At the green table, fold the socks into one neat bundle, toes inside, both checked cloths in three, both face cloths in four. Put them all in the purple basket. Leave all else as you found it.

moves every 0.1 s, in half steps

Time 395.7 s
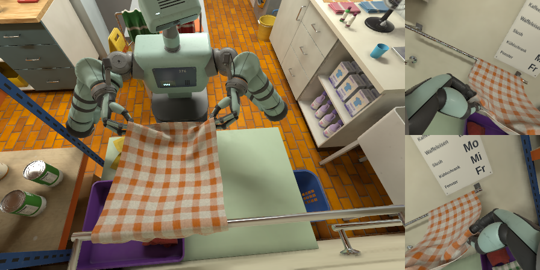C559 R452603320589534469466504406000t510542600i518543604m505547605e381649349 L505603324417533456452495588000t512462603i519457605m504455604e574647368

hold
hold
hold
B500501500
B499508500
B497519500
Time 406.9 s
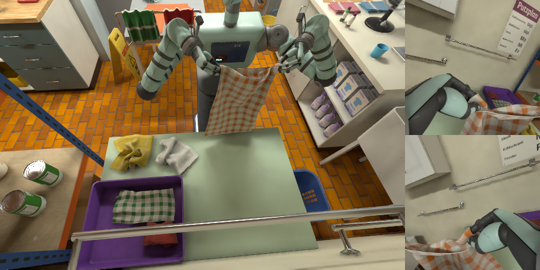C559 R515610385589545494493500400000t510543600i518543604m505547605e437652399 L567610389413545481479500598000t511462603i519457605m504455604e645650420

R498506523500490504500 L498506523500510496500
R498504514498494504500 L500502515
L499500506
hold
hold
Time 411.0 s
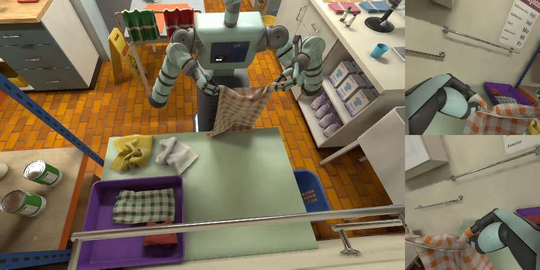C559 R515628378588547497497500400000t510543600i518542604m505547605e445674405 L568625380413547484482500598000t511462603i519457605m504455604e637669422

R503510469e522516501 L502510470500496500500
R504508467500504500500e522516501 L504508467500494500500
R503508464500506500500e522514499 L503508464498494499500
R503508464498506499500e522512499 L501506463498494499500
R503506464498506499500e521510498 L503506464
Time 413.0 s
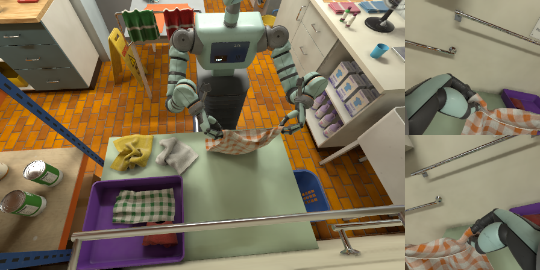C559 R518643338587548487481507402000t510543600i518542604m505547605e464682405 L571640341416547474467493594000t511462603i519457605m504455604e620677415

R500530476504504500500 L502530477504496502500
R502532477504502500500 L502532477504498500500
R502534477504502500500 L502534477506496501500
R502534477506504501500 L502534477505496502500e482512501
R501536478506504501500 L503536479504496502500
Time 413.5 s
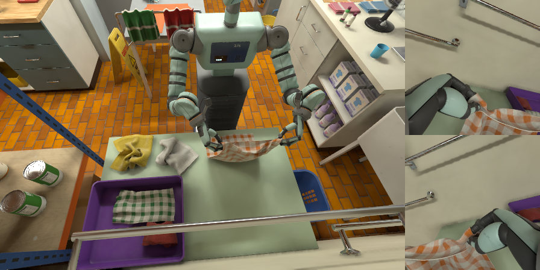C559 R519652331587548487479512403000t510543600i518542604m505547605e465684406 L571650334416548474465487593000t511462603i519457605m504455604e616680416

R503538479504504500500 L502536481504496500500
R502538481504504500500 L500538480504496500500
R501536483504504500500 L502536481504498502500
R500522489503502499500 L502522490502498501500
hold
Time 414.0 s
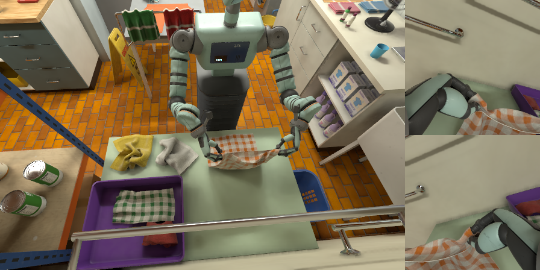C559 R519662325587548487476516404000t510543600i518542604m505547605e467686407 L572659328416548474463484591000t511462603i519457605m504455604e614682417

hold
hold
hold
hold
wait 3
R497516488503502499500 L496516489504500502500
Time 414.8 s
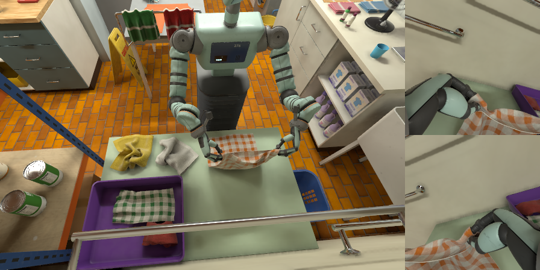C559 R519662325587548487476516404000t510543600i518542604m505547605e467686407 L572659328416548474462484591000t511462603i519457605m504455604e614682417

R492534473507502499500 L492534479506498501500
R490538469506502501500 L491538476506498501500
R491536472506502501500 L493536477508498501500
R493534475506502501500 L494534480508498501500
R493532477506502501500 L493532482506498501500
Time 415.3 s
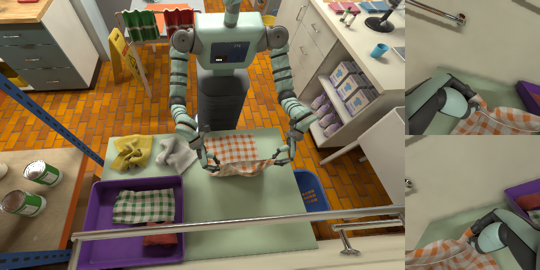C559 R517672317587548489475523406000t510543600i518542604m505547605e467684406 L569669322416548476462477589000t511462603i519457605m504455604e610682415

R494532480507502499500 L494532484506496501500
R495530482507504499500 L495532487506496501500
R496530485506504501500 L495532491505498502500
R496530489506502501500 L496530494505498502500
R496528494506502501500 L498530495506498501500
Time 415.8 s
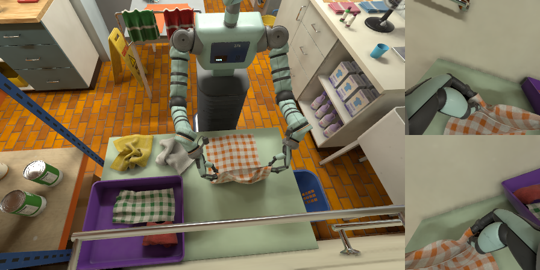C559 R516681312587549490474529408000t510543600i518542604m505547605e468683405 L568679318415548478460471587000t511462603i519457605m504455604e608682415

R497526497509502500500 L499528497508498501500
R498526499511502500500 L500526500511498500500
R500524500513502499500 L501526503514498502500
R501522503515502500500 L500526504516498503500
R501520503517502501500 L499524506516498503500
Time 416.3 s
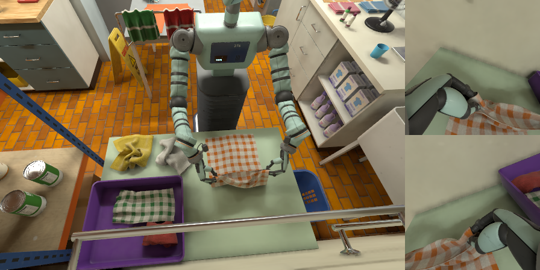C559 R516688311587549494472538412000t510543600i518542604m505547605e469682404 L568686317415549481460461583000t511462603i519457605m504455604e607682414

R501520503517500501500 L499522506516500503500
R498520504516500498500 L499522506514500502500
R498520504516502498500 L499522506514498502500
R500520504515502500500 L500520509516498503500
R499518506513500501500 L500518511514500504500
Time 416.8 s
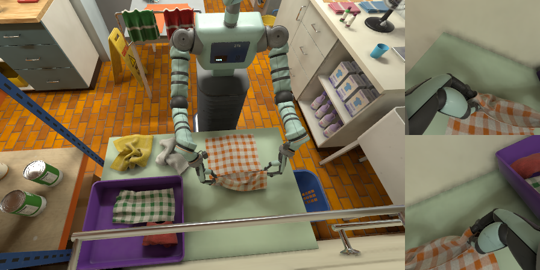C559 R516695312587549501472553420000t510543600i518542604m505547605e470679402 L568693319413549488460447575000t511462603i519457605m504455604e606681413

R498516510511500500500 L499520513510500502500
R498516514512502499500 L499520517510498502500
R498516519512502499500 L499518522511498500500
R498514523511502500500 L498516523510500502500
R498514525511502500500 L498516523510500502500
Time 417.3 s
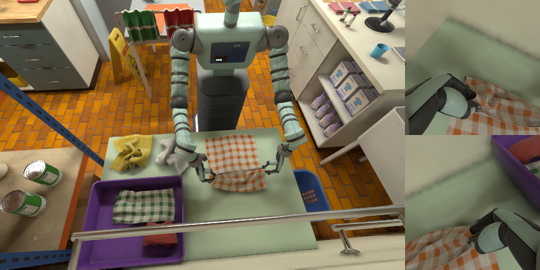C559 R515699316588548505471562427000t510543600i518542604m505547605e470681403 L567699324413548493461439569000t511462603i519457605m504455604e606683415

R498514523511500500500 L498516523512498503500
R498516523509500500500 L498514523510498502500
R498514523507500499500 L498514523506500501500
R499512522503500499500 L498514523
R497512521 L498514523
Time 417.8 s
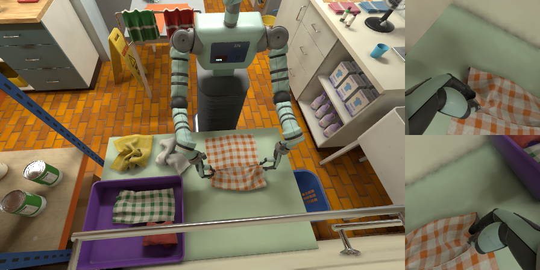C559 R515704322588547508471566431000t510543600i518542604m505547605e469685406 L567703330412547495461434564000t511462603i519457605m504455604e607687419

R497512523 L498514523
R498512523 L497512523
R498512523 L497512523
R498510523e503518517 L498512523e496518518
R499510522 L499510522
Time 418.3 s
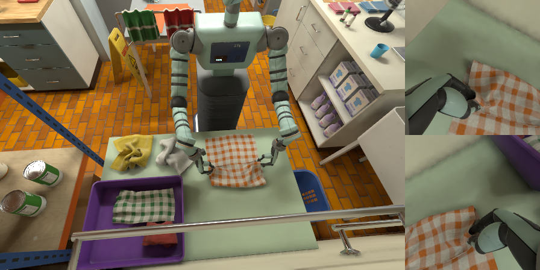C559 R514707328588547508471566431000t510543600i518542604m505547605e468691412 L566707336412547495461434564000t511462603i519457605m504455604e607692424

R499506513 L501506513
L499500506
hold
hold
hold
R501480498496500500500 L500480496496500500500
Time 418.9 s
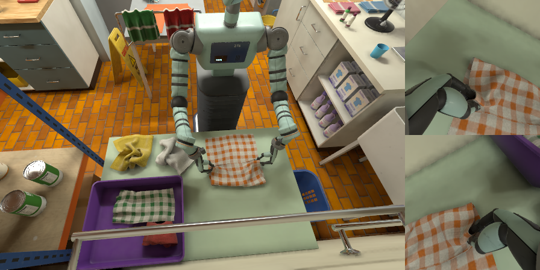C559 R514708329588547508471566431000t510543600i518542604m505547605e468692413 L566708337412547495461434564000t511462603i519457605m504455604e607693426

R501460494493498501500 L502462490492502499500
R500456491491498500500 L503458488490502498500
R498458490491500500500 L502458486490502498500
R498458490491500500500 L502458486490502498500
R500458489489498500500 L502458486490500498500
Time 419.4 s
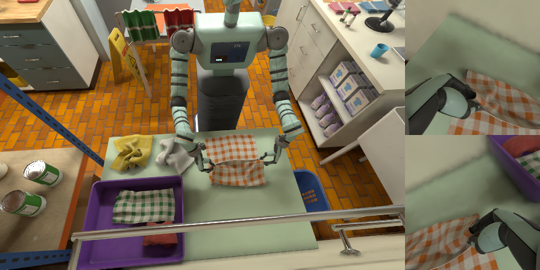C559 R514697326588548505471560426000t510543600i518542604m505547605e468689410 L567697333413548492461440570000t511462603i519457605m504455604e608690422

R500460489489498500500 L501460487492500499500
R500462489490498502500 L501460487490502498500
R501460487488500501500 L502458486488502497500
R501458487485500500500 L502458486486500496500
R501456487483500499500 L500456485484500497500
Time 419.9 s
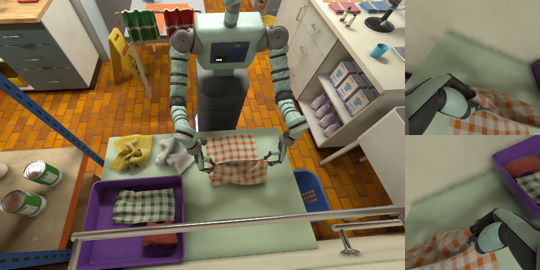C559 R514686322587549501472551419000t510543600i518542604m505547605e467685407 L568686329414550488460449576000t511462603i519457605m504455604e609686418

R501458487485500500500 L500454485484500497500
R502458486485498500500 L501454483484500497500
R500460485485498500500 L501458483486502498500
R500464485485500500500 L501462483486502498500
R501470483482500501500 L501468483484500497500
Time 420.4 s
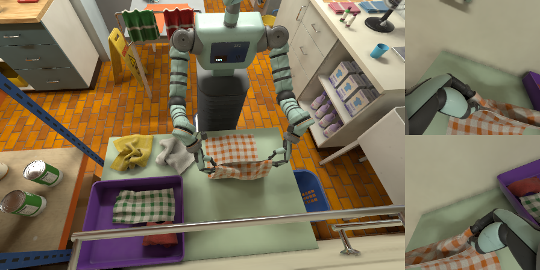C559 R514675317587549494472539412000t510543600i518541604m505547605e467682404 L568674323415549482460461583000t511462603i519457605m504455604e609681414

R503478484482500501500 L502476481484500497500
R501486483485500500500 L502484481485500500500
R502494481489500500500 L503494479489500500500
R503502479 L501502478494500499500
R503508477498500499500 L502508477
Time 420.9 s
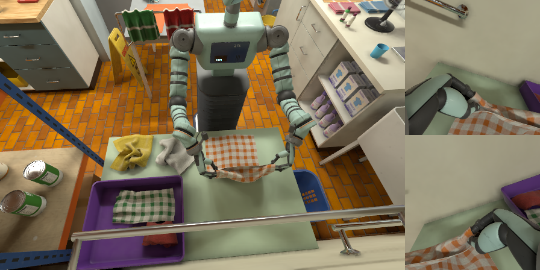C559 R515672312587548489473528408000t509543600i518541604m505547605e468680402 L568671318416548477460471587000t511462603i519458605m504455604e608679412

R502512477496500498500 L502512475496498500500
R500514476 L502516475
R500516476497502501500 L502516475498500499500
R502520475497502501500 L502518475496500498500
R504520476496500500500 L502520475
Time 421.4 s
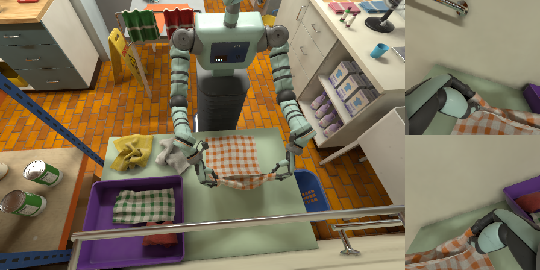C559 R516677304587548488473526407000t509543600i518541604m505547605e470676400 L569676309416548475460474588000t511462603i519458605m504455604e606676410

R501520478 L503520477496498500500
R500522480 L503520479
R502520481502502501500 L502522481503500499500
R502522481506502501500 L502522481509500500500
R502524481509500500500 L502526481511498500500
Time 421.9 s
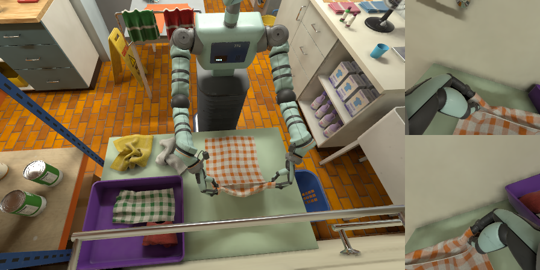C559 R516683297587548488473527408000t509543600i518541604m505547605e473670396 L569682302416548476460472587000t511462603i519458605m504455604e603671406

R501526483511500500500 L502528481510498502500
R499528482510502502500 L503528484511500500500
R500528485510502502500 L502526486509500500500
R501516494 L501516494
hold
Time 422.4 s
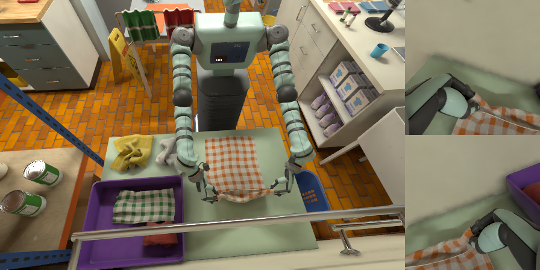C559 R517691293587549493473535410000t509543600i518541604m505548605e477657391 L570690298415549480460465585000t511462603i519458605m504455604e599661401

L500498504501498498500
hold
hold
hold
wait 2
R499498506
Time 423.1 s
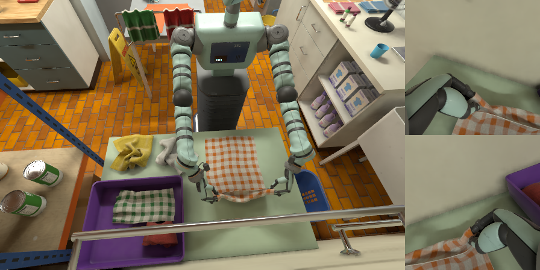C559 R516691292587549492472535411000t509543600i518541604m505548605e477657391 L570690298416550480459465584000t511462603i519458605m504455604e599661401

hold
R500498504
hold
R500498504
hold
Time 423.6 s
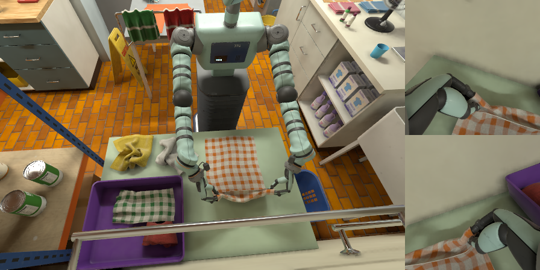C559 R517691293587549492472535411000t509543600i518541604m505548605e477658391 L570690298416550480459465584000t511462603i519458605m504455604e599661401

R497500507504500500500 L498500505504500502500
R494506513511500500500 L495506511507500503500
R492508518513500499500 L493510516512498503500
R491508520513502499500 L492510518514498504500
R491508520513502499500 L491508520514500504500
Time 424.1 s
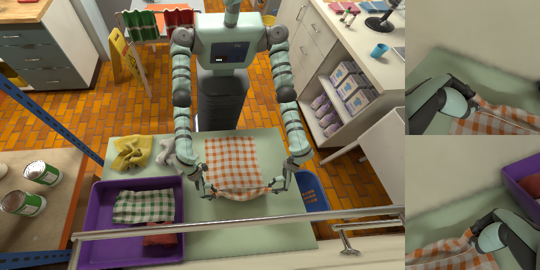C559 R515693296587549497472544415000t509543600i518541604m505548605e476660392 L568692301414549484460456580000t511462603i519458605m504455604e599662402

R495510522514500498500 L493510521514500502500
R497510523513500499500 L497510523514500502500
R498508525511500500500 L498510525512500503500
R498508530512500499500 L497510527509498504500
R498510530512502499500 L496510529510498502500
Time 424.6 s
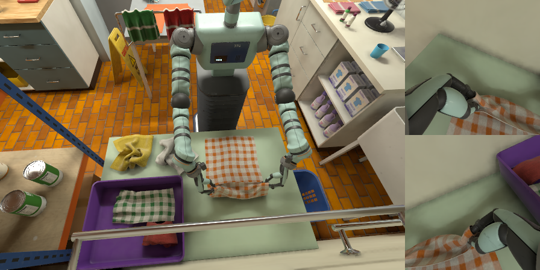C559 R514696303588548502471554421000t509543600i518541604m505548605e474666394 L567696307413548488460446574000t511461602i519457605m504455604e600668404

R498510530509502500500 L498510530510500502500
R499510532509500500500 L497512531510500502500
R499510532512500499500 L497512531510500502500
R497512531512500499500 L497512531510500502500
R497512531509500500500 L497510531510500502500
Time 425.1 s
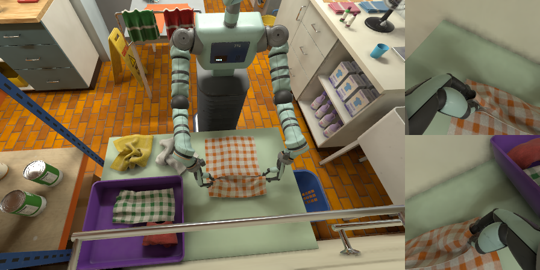C559 R513699311588548505471562427000t509543600i518541604m505548605e472675399 L566699315412548492460438568000t511461602i519457605m504455604e601675408

R498510530509500500500m499489495 L498510530510500502500
R498510530509500500500 L499512528508500501500
R499510528 L499510528
R499508526503500499500 L497508527502502501500
R497510527 L497510527
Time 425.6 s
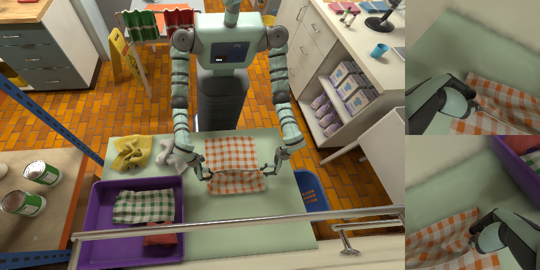C559 R513702318588547507471565430000t508543600i518541604m502547606e470682404 L566702323412547494461435565000t511461602i519457605m504455604e603682413

R497510527 L499510526
R498508525 L498510525
R498510525 L498510525502500501500
R499510526502498501500 L498510525
R500508524 L498510525
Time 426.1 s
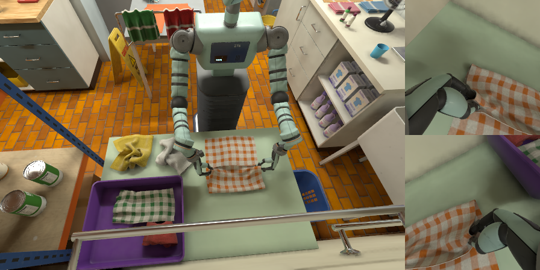C559 R512705325588547508471566431000t508543600i518541604m502547606e469688409 L565705329412547494461434564000t511461602i519457605m504455604e604688419

R498510523 L498510523
R498510525 L498510523
R498510523501500498500 L498510523
R499508517 L498508519
R499502508
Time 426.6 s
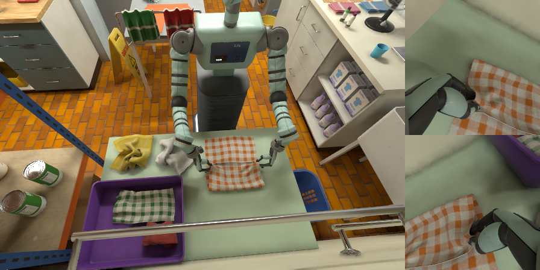C559 R512708330588547508471566431000t508543600i518541604m502547606e468693414 L565708335412547494461434564000t511461602i519457605m504455604e605692424

hold
L501500503502500501500
hold
L499498502
hold
hold
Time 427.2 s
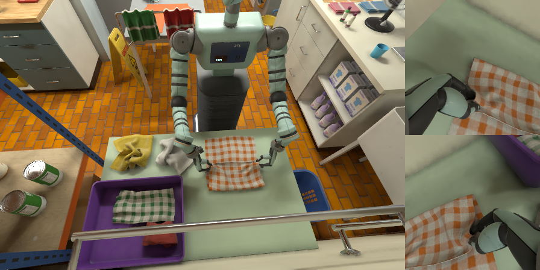C559 R512708330588547508471566431000t508543600i518541604m502547606e468693414 L565708335412547495461433564000t511461602i519457605m504455604e605692424

R500500500
hold
hold
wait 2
R500496504t507514493i499488494m502490495 L498496504t505481490i497515493
R501492507t506504499i499496498m501495497 L498494505t503491496i498507497m499502499
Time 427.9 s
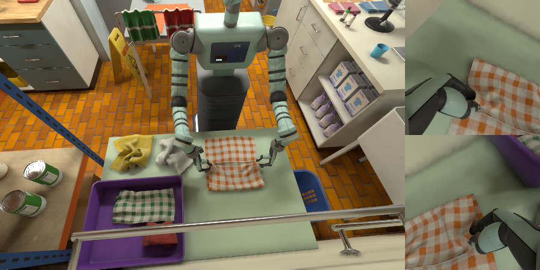C559 R512707330588547508471566431000t508543600i517541604m503547606e468693414 L565707335412547495461433564000t511461602i519458605m504455604e605692424

R503490508t505490503i500506501m501502499 L497492507t502506501i499495500m499496501
R503490508t505487504i501507501 L497492507t502508502i499495500m499497501
R502492505t505480505i501514502m500506500 L498492505t503515502i499488500m500491500
R502492505t507484504i501510502m500502500 L498492505t502510502i499494500m500497500
R504492506t503488501i500510500m500506500 L498492505t500509500i500492500m500493500
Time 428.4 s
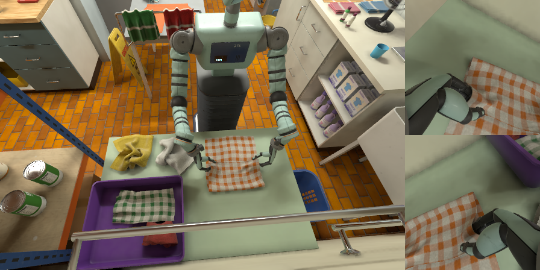C559 R513705332588547508471566431016t514525605i518554606m503552605e468693415 L564706336412547495461433564014t513474605i517448605m503448605e605693424

R501492507t500498500i500501500m500501500 L498492505t500502500i500498500m500498500
R501492507t499496500i500505500m500506500 L498494505t500506500i500494500m500493500
R502494505t499500500i500501500m500503500 L498494505t500502500i500498500m500497500
R502494505t499495500i500506500m500507500 L498494505t500506500i500494500m500493500
R502492505t499499500i500501500m500501500 L498494505t500502500i500498500m500498500
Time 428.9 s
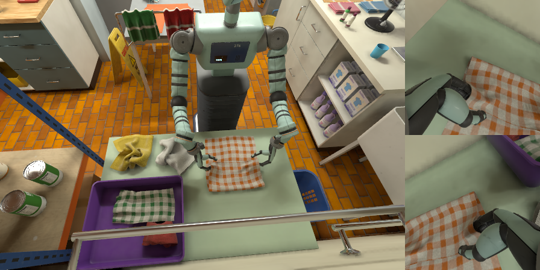C559 R513704333588547508471566431027t513520605i518559605m503559605e468694415 L563704337412547495461433564026t513480604i517441605m503441605e605693424

R502494505t500494500i500506500m500506500 L498494505t500507500i500493500m500494500
R500494504t500499500i500501500m500501500 L498494505t500502500i500498500m500498500
R500494504t500493500i500506500m500506500 L498494504t500507500i500493500m500493500
R500496504t500499500i500501500m500501500 L498496504t500502500i500498500m500498500
R500496504t500494500i500506500m500506500 L498496504t500507500i500493500m500493500
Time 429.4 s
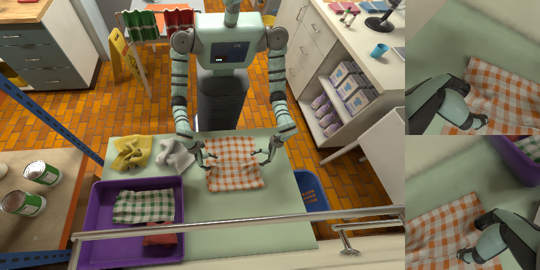C559 R513703334588547508471566431036t513515605i518564606m503564605e468694415 L563703338412547495461433564038t513486605i518435605m503435605e605693425

R502494505t500499500i500501500m500501500 L498496504t500502500i500498500m500499500
Rt500494500i500506500m500506500 L498496504t500507500i500494500m500494500
Rt500499500i500501500m500501500 L500496504t500502500i500499500m500499500
R501496503t500493500i500506500m500506500 Lt500507500i500494500m500493500
Rt500498500i500501500m500501500 L499498502t500502500i500498500m500498500
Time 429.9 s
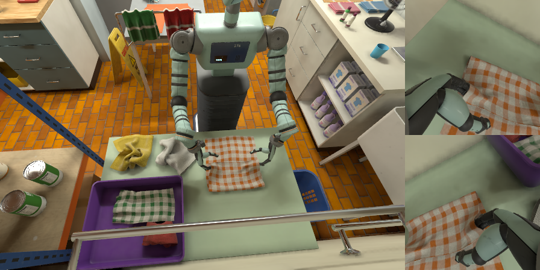C559 R514702334588547508471566431048t512509605i518570606m503570606e468694415 L563702338412547495461433564052t512493605i518428605m503428605e605693425

Rt500493500i500506500m500506500 Lt500507500i500493500m500493500
Rt500492500i500507500m500508500 L499498502t500506500i500494500m500495500
Li500495500
hold
hold
Rt500497500i500504500m500503500 Lt500503500i500497500m500497500
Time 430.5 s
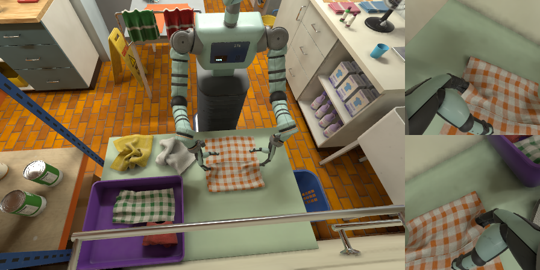C559 R514702334588547508471566431064t512501605i518577606m503578605e468694415 L562702338412547495461433564064t512499605i518422605m503423605e605693425

R500498504
hold
R499498502
hold
L499498502
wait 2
R494500504 L507500505
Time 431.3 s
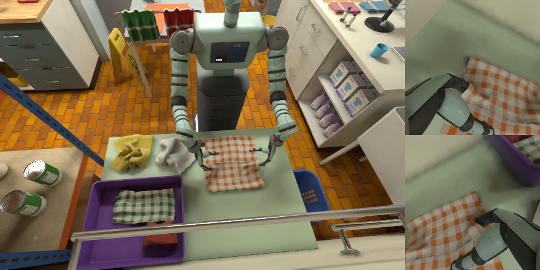C559 R514702334588547508471566431070t512498605i518581606m503580606e468694415 L562702339412547495461433564069t512502605i518419605m503420605e605693425

R487502505 L514500508
R482500505 L516500507e502504505
R483500503 L516500507
R483500503 L515502506
R483500503 L517500505
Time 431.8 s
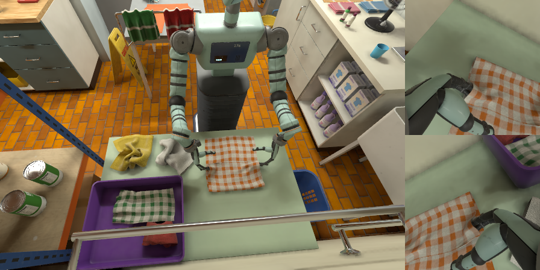C559 R509702335588547508471566431070t512498605i518581606m503580606e465694416 L567703340412547495461433564069t512502605i518419605m503420605e607694426

R483498503 L517498505
R481498503 L516498507
R481498503 L517498505
R483496503 L517496505
R481494503 L517496505
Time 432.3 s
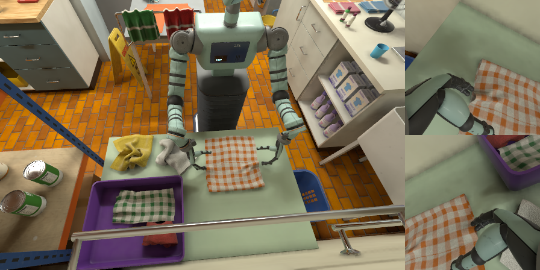C559 R504702335588547508471566431070t512498605i518581606m503580606e462694417 L572702341412547495461434564069t512502605i518419605m503420605e610694427

R479494502 L517494505
R482492501 L518492504
R484492502 L518490504
R488494501 L512494503
hold
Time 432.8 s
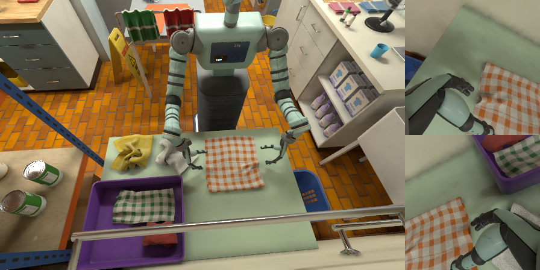C559 R500700335588547508471566431070t512498605i518581606m503580606e460694417 L576701342412547495461433564069t512502605i518419605m503420605e612694428

hold
hold
R505498518496494509500t500499500 L493498516496508489500t500499500i500501500
R510498533490488517500t500504501i499497501m500498500 L487496529493514482500i500502500m500501500
R512496536489484519500t500500499i499499500 L485496533492514479500t500496500i500503500m500502500
R512496536489484519500t500501500i500499500m500499500 L486496531492514479500t500499500i500502500
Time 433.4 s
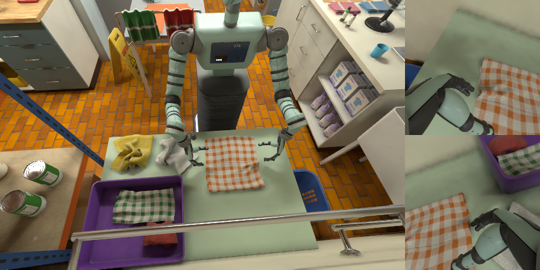C559 R502700341582556512470559425067t512500605i518579606m503579606e458695419 L574701347417556499459441570067t512500605i518421605m503421605e613695430

R511498533489484519500t501510501i500494501m500497500 L487498529494516480500t500497500i500502500
R510498531489484519500t500501500i500498500m500498500 L487498529494516480500t500493500i500505500m500503500
R510498531490486517500t500503500 L487498529491516481500t500499500i500502500m500501500e499506508
R510498531490486517500t500508500i500496500m500497500 L488498527491516481500
R509498530489484519500t500498499i500501499m500499500 L489498526492516479500i500498500m501500500
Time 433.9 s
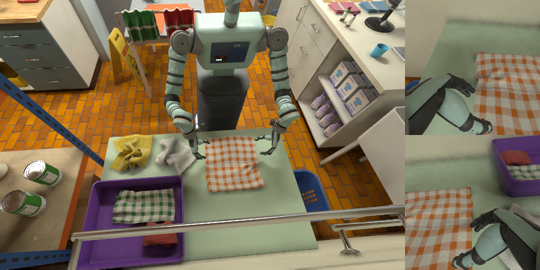C559 R504700349568572515471545416059t513505606i518576606m503577606e457697422 L571701354431572505459455580060t512497605i518425605m503423605e614696432

R509498528489484519500t500500499i500500499m500498500 L489498526494514480500t500501500i500501500
R510498526489484519500t500507499i500495499m500495499 L489498524494514480500i501500500m500501500
R509498524489484519500t500497500i500501500m500500499 L490500522492516479500t500499500i500501500m500502500
R509500524490486517500t500497500i501500500m500501500 L489500519492516479500t500498500i500502500m500501500
R507500523490486517500t500496500i500501500m500501501 L489498519494514480500t501493500i499506500m500503500
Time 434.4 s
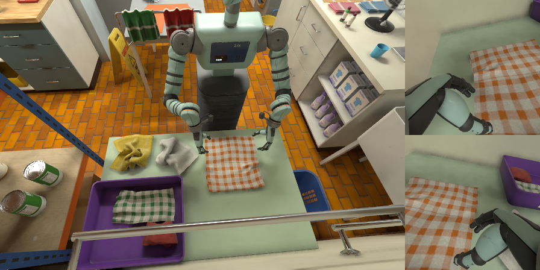C559 R506701356551585515477531408056t513505605i518575606m503574605e455698423 L568701360448585508464470588060t512497605i518425605m504424605e616696432

R508500521489484519500 L489498519493514482500t500501500i500501500m500501500
R509500519489484519500i500498500m500498500 L490500517491516481500t500496500i500504500m500503500
R507500518489486519500m500499500 L493502516492516479500t500501500i500498500m500501500
R505500518489486519500t500506500i500495500m500497499 L493502516494514480500t500499500i500499500m500502500
R506502516489486519500t500502500i500499500m500499500 L494500515494514480500t500499500i500501500
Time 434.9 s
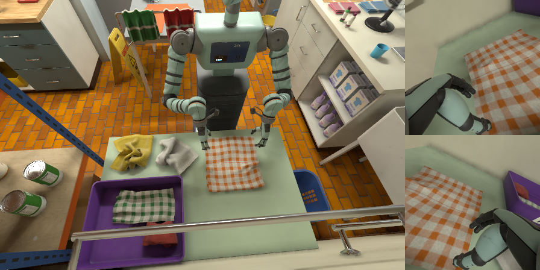C559 R508701361532594512486517402054t513506605i518572605m503573605e454697424 L567702365467594507472483594054t513494605i518428605m504427605e616695432

R507502514489486519500t500504500i500496500m500497500 L492500512492516479500t500494500i500506500m500503500
R506502511489484519500t500499499i500501500m500499500 L493502510492516479500t500501500i500501500m500501500
R506502511490484517500t500501500i500498500m500499500 L493502510493514482500t500496500i500503500m500503500
R504504511490486517500t500506500i500495500m500497500 L494502508491514481500t500501500i500498500m500501500
R505504509489486519500t500500499i500500499m501500500 L497502507492514479500t500499500i500499500m500501500
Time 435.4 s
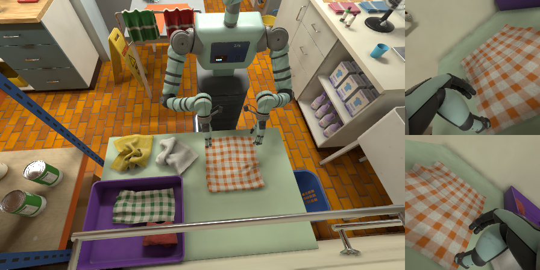C559 R509702364513599505498505400048t513509605i518569605m503570605e453697423 L565702367487599502484495599048t513491605i518431605m504430605e617694431

R504504506489484519500t500500499i500501500m500499500 L497504507494514480500i500499500
R502506505490486517500t500498500 L496506505493514482500
R500516504493492510500 L498516504494510489500
R501528503 L499528502
R499534502 L499534502
